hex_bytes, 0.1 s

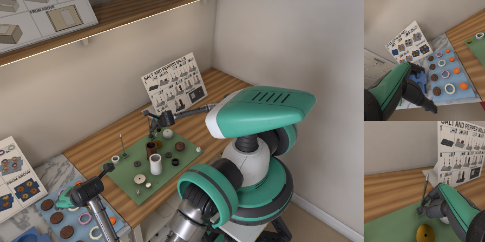R -163 969 1046, -43 90 -2, -3 1 100, 0, tips 15 41 125, 16 56 126, 7 44 69, -10 40 61, -21 40 55. L -334 798 481, 0 100 0, 88 0 -47, 96, tips 15 12 123, 21 -106 124, 4 -106 125, -13 -107 122, -28 -104 102. Base. Camera 1037, 0 65 76, 100 0 0

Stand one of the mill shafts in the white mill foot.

8347F8796800800800FFF8008008008008008008008017F380080D7F27F97FE7EC800800800800800800000800800800800800800800800800800800800800800800800800800
